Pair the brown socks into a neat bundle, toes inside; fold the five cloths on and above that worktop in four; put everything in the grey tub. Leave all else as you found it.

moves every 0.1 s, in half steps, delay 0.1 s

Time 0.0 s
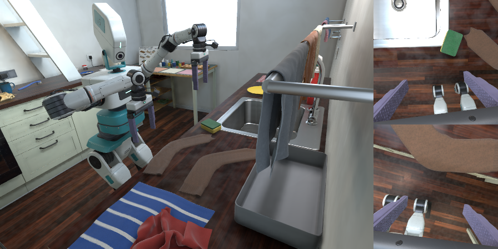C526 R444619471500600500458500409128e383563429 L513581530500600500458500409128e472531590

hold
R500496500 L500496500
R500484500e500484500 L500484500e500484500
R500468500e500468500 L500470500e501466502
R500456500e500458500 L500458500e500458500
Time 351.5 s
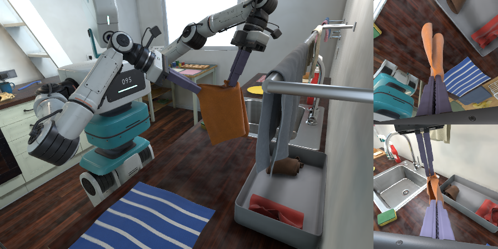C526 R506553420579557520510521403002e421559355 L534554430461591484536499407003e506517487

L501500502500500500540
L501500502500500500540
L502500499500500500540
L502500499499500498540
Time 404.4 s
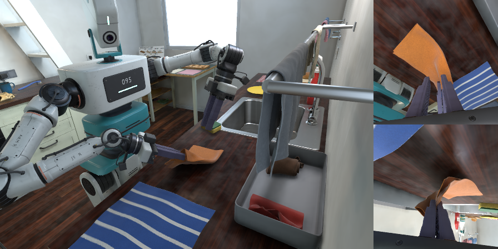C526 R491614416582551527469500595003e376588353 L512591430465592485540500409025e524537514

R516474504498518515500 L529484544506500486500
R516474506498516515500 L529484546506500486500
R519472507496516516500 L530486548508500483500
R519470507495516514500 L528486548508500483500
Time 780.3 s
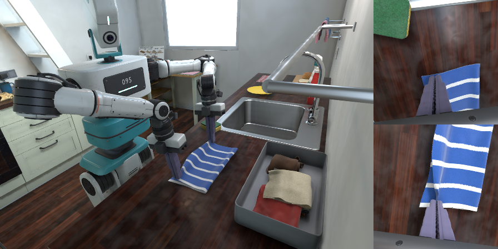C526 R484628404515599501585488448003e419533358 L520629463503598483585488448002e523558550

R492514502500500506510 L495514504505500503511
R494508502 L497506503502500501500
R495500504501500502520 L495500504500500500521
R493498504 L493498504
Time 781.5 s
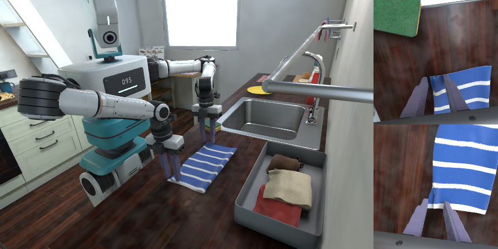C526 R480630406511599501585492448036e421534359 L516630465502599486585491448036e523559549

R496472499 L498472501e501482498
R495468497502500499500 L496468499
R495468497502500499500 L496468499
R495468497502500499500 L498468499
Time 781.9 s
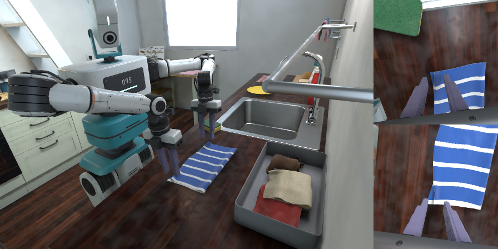C526 R479623405512599503585491448036e417531358 L516624465502599486585491448036e523555549

R495470497502500499500 L498470501
R495476497502500499500 L498476501
R498484499 L498484501
R500492500 L499492498
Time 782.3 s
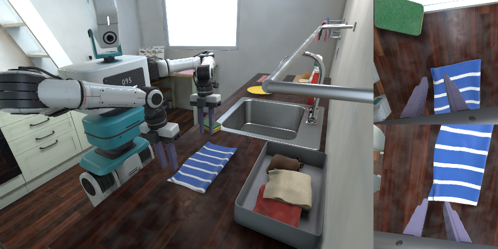C526 R478617405513599504585491448036e414529357 L515618466502599486585491448036e523553549

R500498500 L500498500
hold
L500500500
L499500498
R499498496503500497500 L499496488
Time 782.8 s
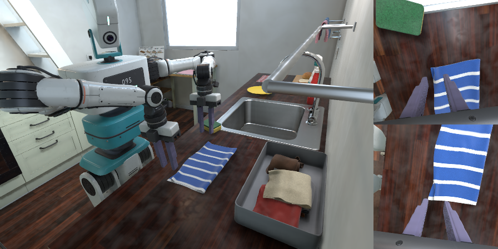C526 R478617405513599504585491448036e413529357 L515617465502599486585491448036e523553549

R496494493504500493500 L497490474502502501500
R492490488506498490500 L495484460502506501500
R492488486507498488500 L495480452502508501500
R490486486508498485500 L495478445502508501500
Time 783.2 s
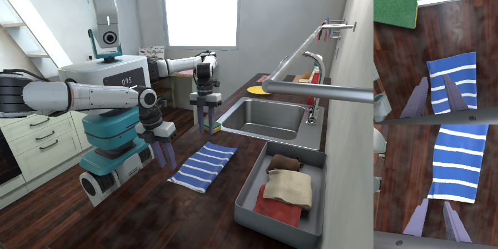C526 R477615403518598508585488448036e408530354 L514615459500599488583493445036e525552543

R489486484510498485500 L494480440504508501500
R489488484510496485500 L491482438504508501500
R489492484510498485500 L493486438502508499500
R492494488513504486500 L494494440502508499500e498490434
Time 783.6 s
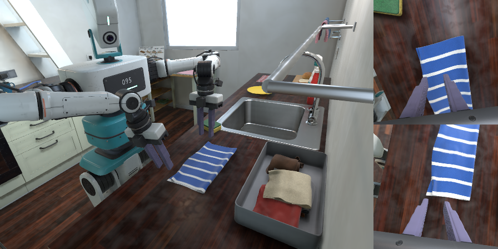C526 R474612399530594515584482449036e394534349 L513610446499600491580496440036e527549527

R492496488517508487500 L494498440502508501500e495488437
R490498488520514490500 L496500441502508501500
R490498488521518492500 L496500441502508501500
R493498489521520492500 L496500441502508499500
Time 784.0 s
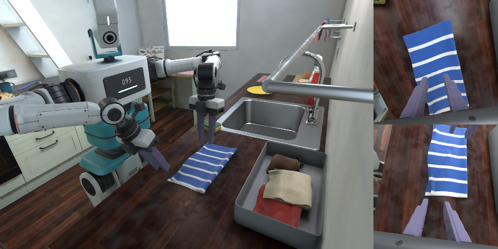C526 R472611397540588525578482440036e381540347 L512610432497600494576498435036e526547512

R491498490523520494500 L495502443500508500500
R491498490523520494500 L495502443502508501500
R493498489521520492500 L497502443502508501500
R493498489521520492500 L495504443502508499500
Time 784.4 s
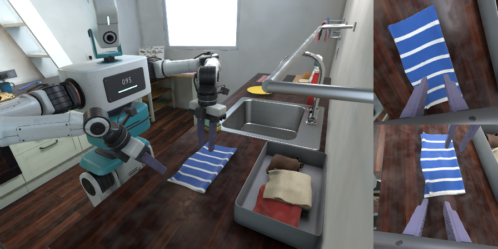C526 R471611394549581532566490426036e369546347 L511610419496600496572501430036e523547498

R493498491523520492500 L493504444502506499500
R493498491520518490500 L493506446502506499500
R493498491518514489505 L493508446501508502500
R494500493517510485500 L491518446501508502500
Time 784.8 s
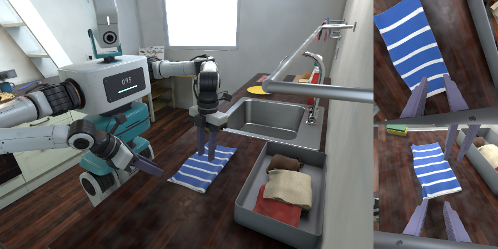C526 R469611392559572537555498416036e358551350 L510611407495600499568503426036e516548484

R494502493513508480507 L490528449502506499503
R494504493511506480500 L491536453502506499500
R495504495510506483500 L490538457500506500500
R497504497509504487500 L493534467499504498500
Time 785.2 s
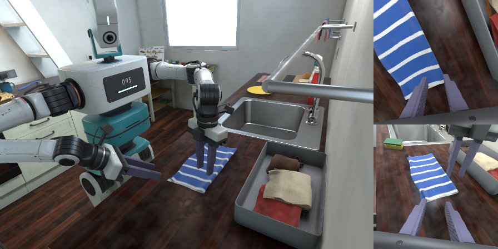C526 R468611391570559540550500413043e348556354 L508618396493600501564505423036e507551471

R498504499506502490500 L496524476499504498500
R498502499503502495500 L498512486500502500500
L501504496
hold
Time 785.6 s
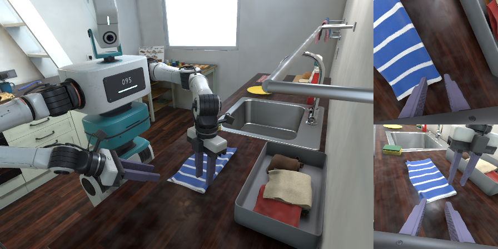C526 R467612390574553540548500412043e345557356 L507622392494600502562505422039e501554465

hold
hold
hold
L500504500
L502510499
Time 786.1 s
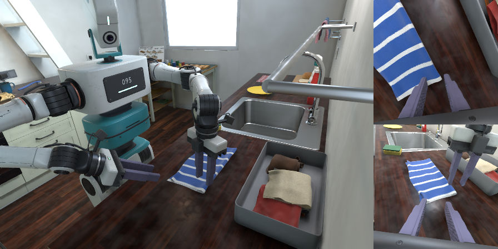C526 R467612390574553540548500412043e345557356 L507622392494600501562505422039e501554465

L502516501
L503520503
L504522505
L505522503
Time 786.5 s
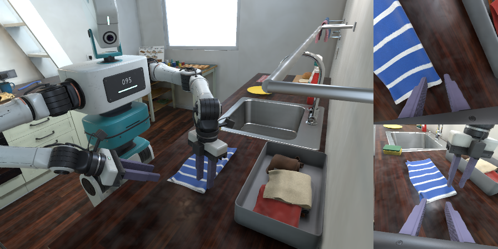C526 R467612390574553540548500412043e345557356 L507626392494600502562505422039e501556465

L502518501
L500514500
L501514502
L500518500
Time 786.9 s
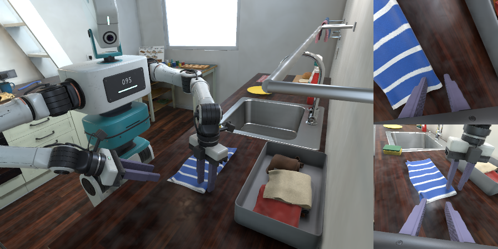C526 R467612390574553540548500412043e345557356 L508630392494600501562505422039e501558466

L502518499
L500512500
L500506500
L500506500500500500496
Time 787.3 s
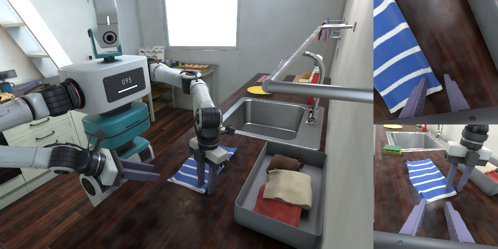C526 R467612390574553540548500412043e345557356 L508633393494600501562505422039e501560466

L498506501
L497506503501500502491
hold
L495506505501500502486
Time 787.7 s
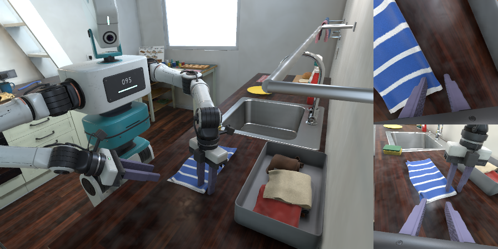C526 R467612390574553540548500412043e345557356 L508633393494600501562504422039e502560466

hold
L493506506502500501485
L495506505
hold
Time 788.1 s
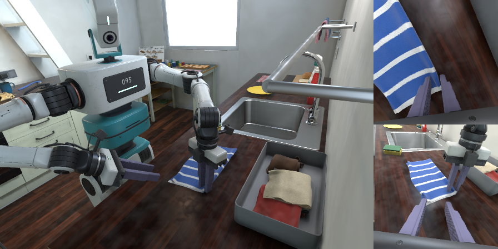C526 R467612390574553540548500412043e345557356 L507633393494600501562504422021e503560467

hold
L497506505500500500495
L495506505500500500490
L495506505501500502492
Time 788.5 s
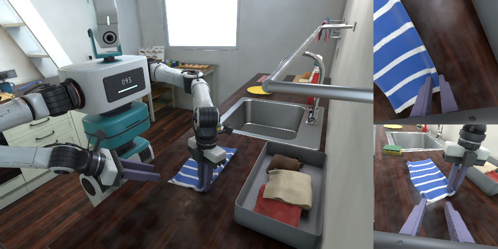C526 R467612390574553540548500412043e345557356 L507633394494600501562504422011e503560467

L496506507501500502494
hold
hold
hold
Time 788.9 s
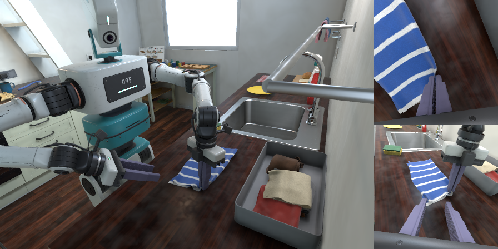C526 R467612390574553540548500412043e345557356 L506632395494600501562504422003e504560469

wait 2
L497500503500502500500
L497492505
L499482504501504502500
L499472504499504502500
L498468507497506503500
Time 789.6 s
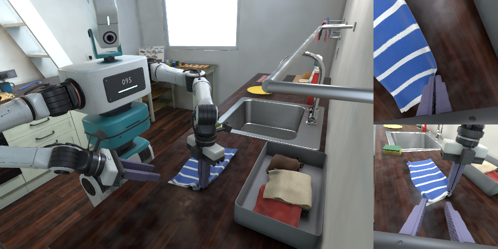C526 R467612390574553540548500412043e345557356 L506631395493600501561505421003e505559470

L497466511497508503500
L497466513497510505500
L498468515497510505500
L497470518497510505500
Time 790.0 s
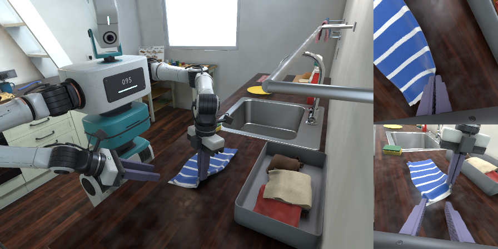C526 R467612390574553540548500412043e345557356 L505623397491600499556504417003e509555473

L497470518497512505500
L495470520497512505500
L494472522497512505500
L495476526495512505500
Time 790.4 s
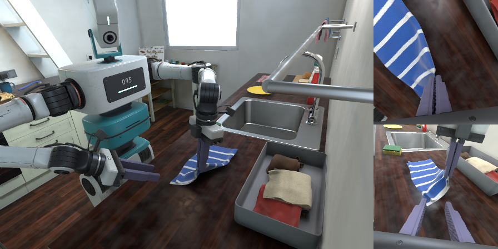C526 R467612390574553540548500412043e345557356 L505616401488599497549503413003e513553479

L495478526495512505500
L493480527497512505500
L491482529497512505500
L493486529497510505500
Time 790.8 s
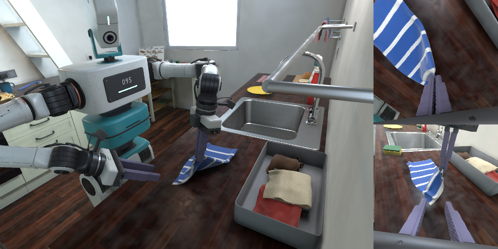C526 R467612390574553540548500412043e345557356 L503611407484599495540502408003e517551485

L495490526497510505500
L496494522497508505500
L497496518499506502500
hold
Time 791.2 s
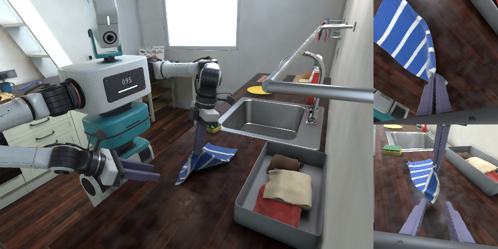C526 R467612390574553540548500412043e345557356 L502609413480598493533500406003e520552492

L499500502
hold
hold
L500496500
L501492498499500502500
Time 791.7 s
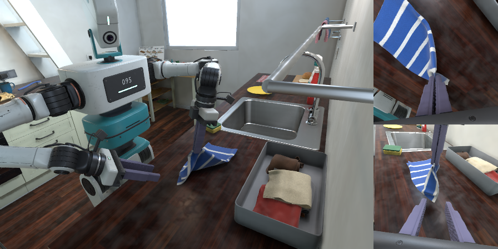C526 R467612390574553540548500412043e345557356 L501609414480598494532500405003e521552493

L501486498499498502500
L501484498499496502500
L501480498499496502500
L503482497
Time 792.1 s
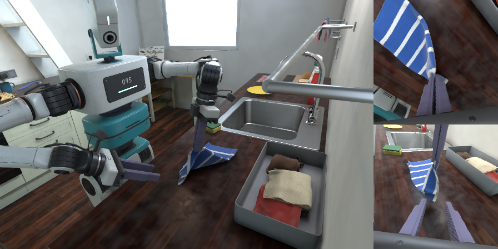C526 R467612390574553540548500412043e345557356 L502606414478597492533500406003e521551493

L503486497501498502500
L501490498
hold
hold
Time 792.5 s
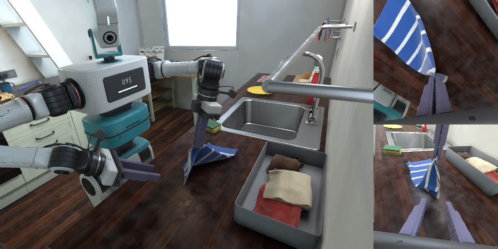C526 R467612390574553540548500412043e345557356 L502603413477597492535501406003e521549493

hold
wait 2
R506502498499496498500
R512504497499490498500
R518504497502486499500 L500500500
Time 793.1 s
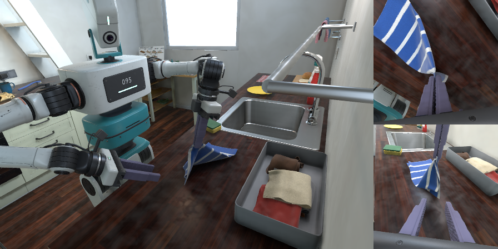C526 R468612390574553541549500413043e345557355 L502602413477597492535501406003e521549493

R520504499502482499500
R522506498501480498500
R527504499501478498500
R527506501501476498500e560494477
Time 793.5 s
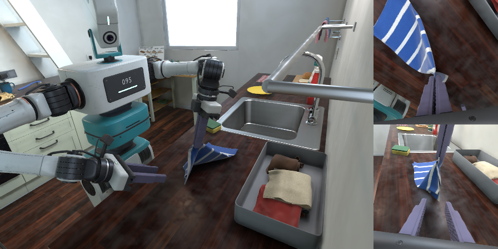C526 R472613390569552551560500420043e354556351 L502602413477597492535501406003e521549493

R525506501501476498500e559496482 L500500500499500502500
R525508501501478498500e558500486
R526506503501480498497 L500500500500500500500
R528508505502482499500
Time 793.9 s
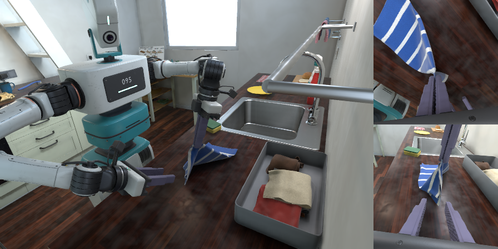C526 R478614390559550564573500432043e367555347 L502603413476597492535500406003e521550493

R529508507502482499500
R529508509501482498500
R528510511499482498500
R525508514500482500500
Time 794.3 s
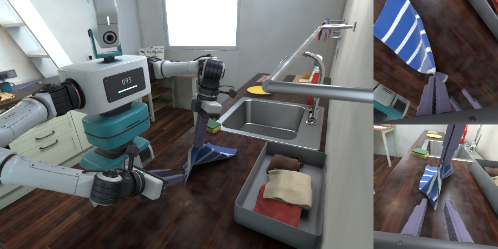C526 R484616392549548573583500444040e381557345 L502602413477597492535500406003e521550493

R521510517502482499500
R515510519502486499500
R512512520500492500497
R510512520499496498497
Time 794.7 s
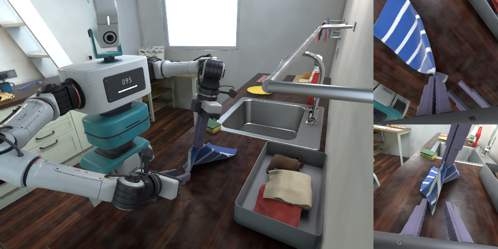C526 R489618395539547579589500455040e392559346 L502602413477597492535500406003e521550493

R510514522
R513514523
R511514526
R511514524
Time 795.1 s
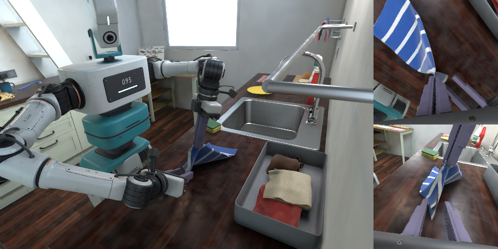C526 R491621400538547580590500457037e396561347 L502602413477597492535500406003e521550493

R510514520
R509510516
R506508513
R504504507
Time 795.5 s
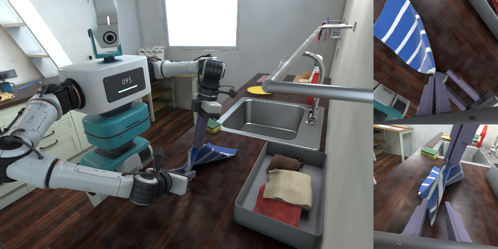C526 R493624405538547580590500457037e399563347 L502602413477597492535500406003e521550493

hold
R500500500
hold
R499500498500500500463
hold
R500500500
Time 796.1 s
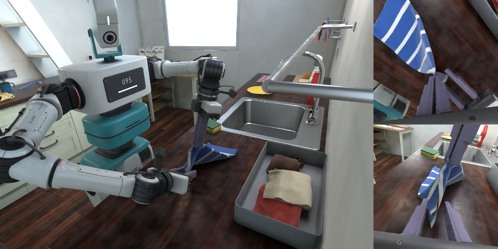C526 R494624406538547580590500457037e399563347 L502602413477597492535500406003e521550493

hold
hold
hold
hold
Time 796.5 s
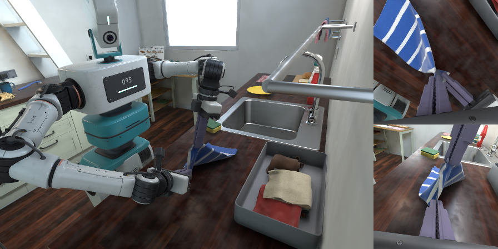C526 R494624406538547580590500457003e399563347 L502602413477597492535500406003e521550493

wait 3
R502492501497502503500 L503494503498498501500
R503482503495502504500 L507486509496498501500
R505472505493502504500 L510476514494498502500
R508468506489502505500 L512472515492496502500
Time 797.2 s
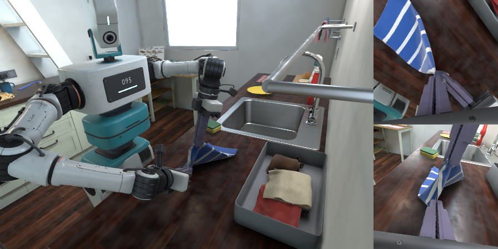C526 R494623406538549578590500456003e399561347 L503601414476597490536499407003e522549495

R508462508487504506500 L515470517491494505500
R511458509488504508500 L515468519491494505500
R511458509488502508500e514446506 L516466520493494504500
R511458511489502505500e517444510 L518466522495492504500
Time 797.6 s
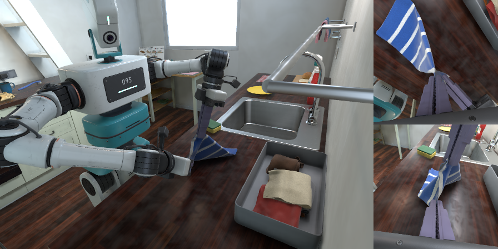C526 R496614408538558573589500454003e400551347 L506594418475595483540494408003e524548502

R512458515489502505500e518448512 L519468524495492504500
R514458515489502507500 L517468524495492504500
R514458513489502507500 L517468522495492504500
R514458513489502505500 L518468520495490504500
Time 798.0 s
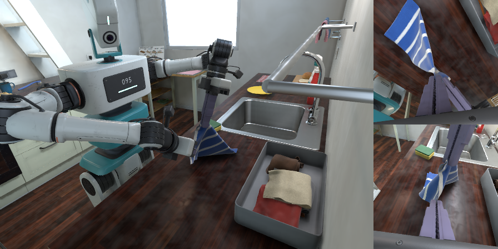C526 R499605411536565567588500452003e404540350 L510587423473594477545491411003e526547510

R511458511489502505500 L517468518495490504500
R511458509489504505500 L515468517494492502500
R512456507487504504500 L515468517494490500500
R514456505485502500500 L515468517492490500500
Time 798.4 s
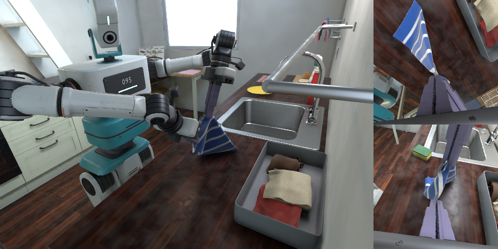C526 R502595413535572560587500451003e408529354 L514580427473592471552488415003e526545517

R514454505485502500500 L514468515492490500500
R514454505485504500500 L516468512491490498500
R513454503485504500500 L514468513491490498500
R513454501485502500500 L513468511492488500500
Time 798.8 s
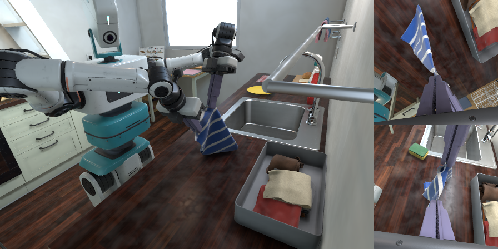C526 R505585414535579550586494449003e410519360 L517573431476590463558482421002e527544524

R512456499484502500500 L512468507492488500500
R513456496483504498500 L511468503491490498500
R513456494485504498500 L512466499491490498500
R512454490487502497500 L513466494493490498500
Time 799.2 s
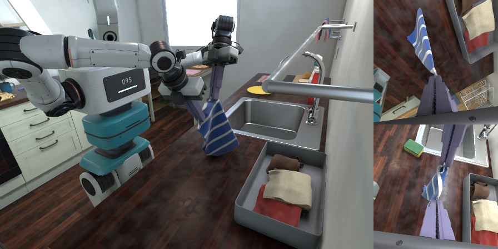C526 R508575414537584540585488448003e411510367 L520566432481587455565477427002e526542529

R515454488488502495500 L514466492493490498500e496482507
R517454487488502495500 L516466489493492498500
R518454489488502495500 L518464491493492498500
R519454486488502495500 L520464488493492498500
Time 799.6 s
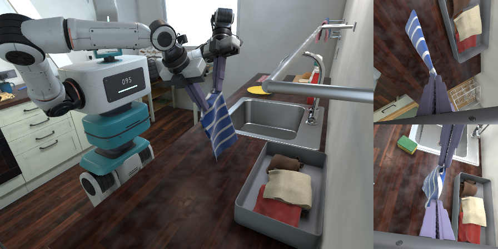C526 R511565412539587531583480449003e412505372 L523558431485585449569472433002e525539529

R520456484488502495500 L521466486493490498500
R524456481486502495500 L523468485493490498500
R524458481486502495500 L525468487491492496500
R524462483488502495500 L527470486491492496500
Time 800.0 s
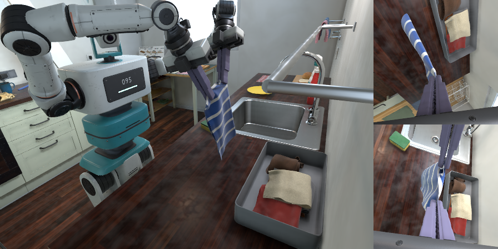C526 R515555408543588522582473450003e413501377 L527550428490582444573468440002e525536528

R526464480488502493500 L527474484493492496500
R527466476488502493500 L528476482493494496500
R530468473488504493500 L529478477490496494500
R532470473488504493500 L532478474490496494500
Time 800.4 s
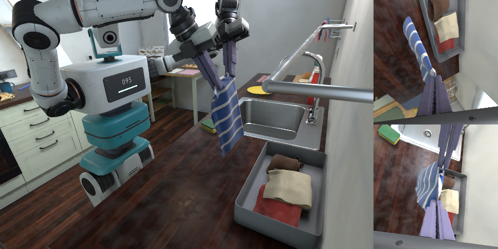C526 R521547404547587513580465451003e416499382 L533544424495579438575462446002e524534526

R534472472488502493500 L536480473490496494500
R535474470489502491500 L537480469490496494500
R533476470490504492500 L535484470490496494500
R529480471490504492500 L531486471493496496500
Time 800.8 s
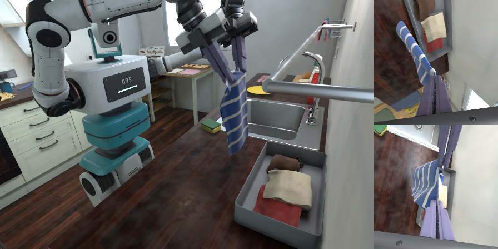C526 R529541398552586505577456453003e421499386 L541539418500574433575455451002e524534522

R525486477492502494500 L527490478495498495500
R518490483495500495500 L520494484495498497500
R510494491 L512498490
R503496497
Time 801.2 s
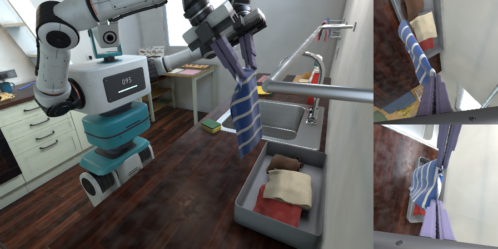C526 R534537393555584499574451455003e425500388 L547537413503571429574451454002e524533518

hold
hold
hold
hold
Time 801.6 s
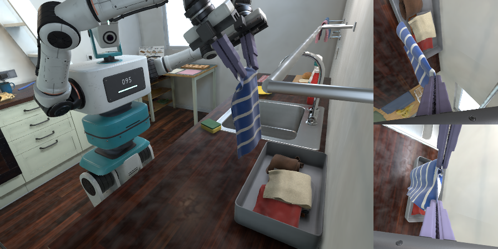C526 R535537392555583499574450455003e425500388 L547537413503570429574451455002e524533518

hold
hold
hold
hold
